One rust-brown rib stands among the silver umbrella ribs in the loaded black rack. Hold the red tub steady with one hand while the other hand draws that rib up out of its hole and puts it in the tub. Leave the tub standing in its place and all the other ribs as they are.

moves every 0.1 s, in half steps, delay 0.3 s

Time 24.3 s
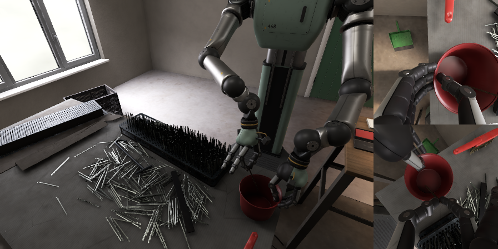C535 R552643379502591459411483457000t500498641i523603628m500515648r477603628e524569479 L573657355475594477422495562001t500510644i523493646m500492647r477495645e654588420

R507524497
hold
hold
hold
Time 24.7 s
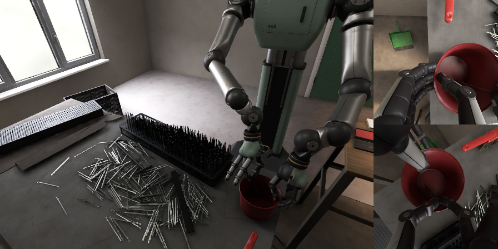C535 R554653377502591459411483458000t500498641i523603628m500515648r477603628e529572478 L573657355475594477422494562001t500510644i523493646m500492647r477495645e654588420

hold
hold
R499498503
R497498503
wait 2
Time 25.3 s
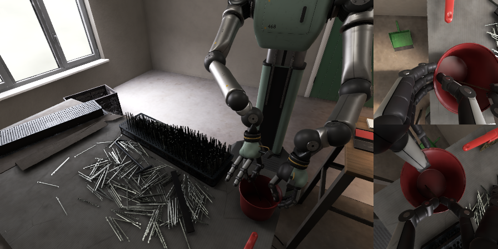C535 R554653377502591459411482458000t500498641i523603628m500515648r477603628e529572478 L573657355475594477422494562001t500510644i523493646m500492647r477495645e654588420

hold
Rt500463503i500444520m500522498r500444520
R502496504t500450502i500437519m500525498r500437519
R502494504i500450511m500526499r500450511
R499492503t500476500i500482500m500518500r500482500
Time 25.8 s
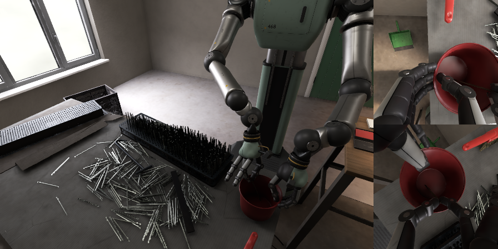C535 R554653377502591458411482458006t500493642i523593636m500517647r477593636e529572478 L573657355475594477422494562001t500510644i523493646m500492647r477495645e654588420

R496484506t500488500i500501499m500513500r500501499
R494472511t500489500i500507499m500511500r500507499
R487448521t500487500i500509500m500509500r500509500e471486510
R481426532t500492500e459482515
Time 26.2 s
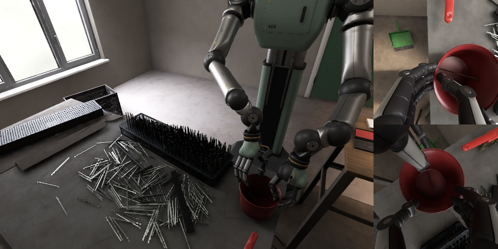C535 R554652377502591458411482458072t500454644i523544647m500543647r477544647e528572479 L573657355475594477422494562001t500510644i523494646m500492647r477495645e654588420

R473420544t500498500i500504500r500504500e453484523
R470426549
R470432547m500501500
R475444545
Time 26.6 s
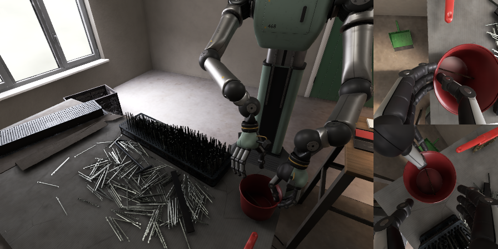C535 R551640382502591458411482458093t500443645i523553647m500553647r477553647e519569483 L573657355475594477422494562001t500510644i523494646m500492647r477495645e654588420

R479454539503500501500
R484466530
R490478517
hold
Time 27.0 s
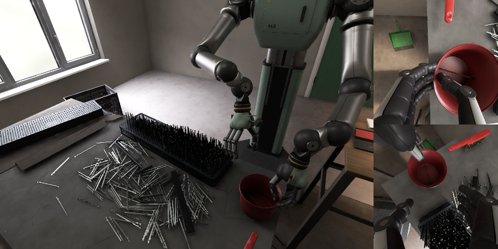C535 R545626392502591458411482458092t500444645i523554647m500554647r477554647e512567489 L573657355475594477422495562001t500510644i523493646m500492647r477495645e654588420

hold
hold
hold
hold
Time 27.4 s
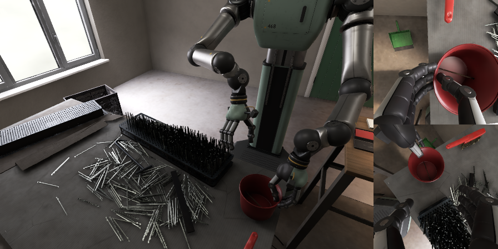C535 R543623395501591459411482458092t500444645i523554647m500554647r477554647e510566490 L573657355475594477422495562001t500510644i523494646m500492647r477495645e654588420

Lt500496499i500501500m500505498r500502500
L501496502t500501500i500501500m500501500r500501500
L501494502i500499500m500499500r500499500
hold
L501494502t500500499i500498500m500499500r500498500
L501490502t500501500m500499500
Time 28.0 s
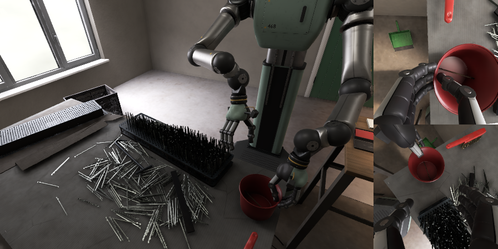C535 R543623395501591459411482458092t500444645i523554647m500554647r477554647e510566490 L573657355475594477422495562003t500512645i523493647m500491647r477494646e654588420

L503482501t500505500i500495500m500495500r500495500
L505470502t500509500i500490500m500491499r500490500e494506507
L507448506497500503500t500512500i500487500m500489499r500487500e496518523
L511432511493502509500t500513500i500487500m500488500r500486501e502528536
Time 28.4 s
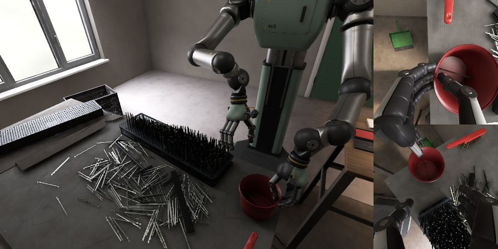C535 R543623395501591459411482458092t500444645i523554647m500554647r477554647e510566490 L573655355475594477422495562006t500513644i523491647m500489647r477493646e654588420

L515428511486502514500t500513500i500487500m500488500r500486501e524530538
L515432515482502518500t500513500i500488500m500488500r500487501
L512446514483502518500t500512500i500488500m500488500r500487500
L507460512486500514500t500512500i500488500m500488500r500488500
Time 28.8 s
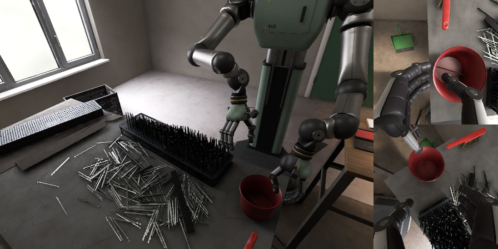C535 R543623395502591459411482458092t500444645i523554647m500554647r477554647e510566490 L575641356469591472423493563033t500527645i523476647m500475647r477476646e657594428

L505478507492500507500t500510500i500490500m500491500r500490500
Lt500506500
R499498503
hold
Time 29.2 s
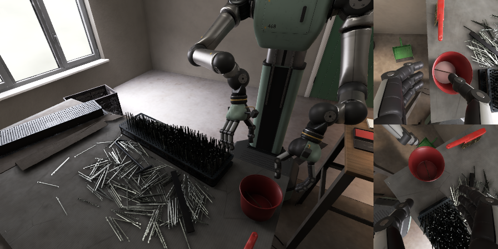C535 R543623395501591459411482458092t500444645i523554647m500554647r477554647e510566490 L577633358460584463424492565060t500540645i523462647m500462647r477462647e664598433

L501496502
hold
hold
hold
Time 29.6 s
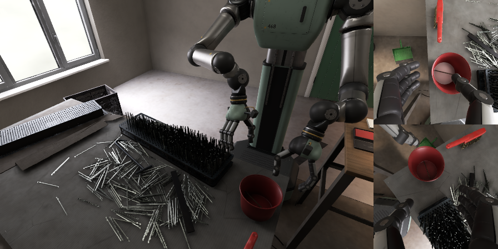C535 R543623395501591459411482458092t500444645i523554647m500554647r477554647e510566490 L577633358460584463424492565065t500542645i523459647m500460647r477459647e664598433

hold
hold
hold
hold
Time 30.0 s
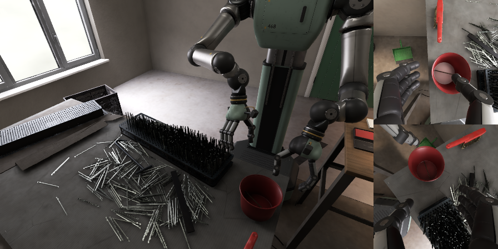C535 R543623395501591459411482458092t500444645i523554647m500554647r477554647e510566490 L577633358460584463424492565065t500542645i523459647m500460647r477459647e664598433

hold
hold
hold
hold
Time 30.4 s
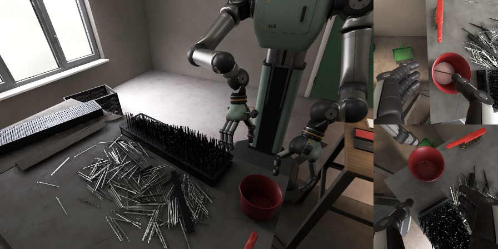C535 R543623395501591459411482458092t500444645i523554647m500554647r477554647e510566490 L577633358460584463424492565065t500542645i523459647m500460647r477459647e664598433

done
